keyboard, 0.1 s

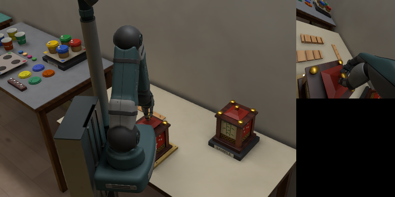R -74 1134 1414, 0 100 0, 21 -1 98, 13, tips 15 32 124, 24 60 126, 6 60 125. Base. Camera 1361, -4 59 81, 100 7 0

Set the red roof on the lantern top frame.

> f2 e1 x13
